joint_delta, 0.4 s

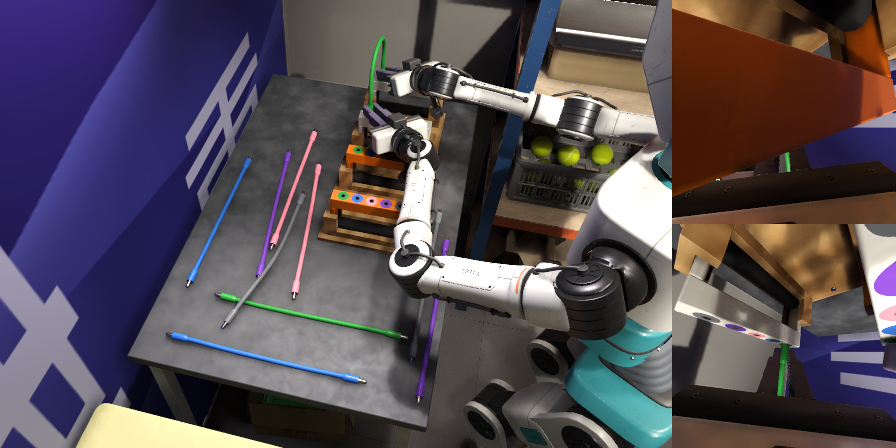R joints 67 -1 -50 39 -4 -50 58, 828 -130 148, 87 -17 -46, 20 98 0, 13. L joints 59 14 -71 72 -7 -36 70, 746 -5 144, 92 -31 -24, 32 95 0, 13. Torso joints 300. Base. Camera -74 839 1120, 48 -42 -77, -66 -75 0

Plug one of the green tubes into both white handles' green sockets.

R507485505443526520481487 L505491485468539505485487 T498 B500500500
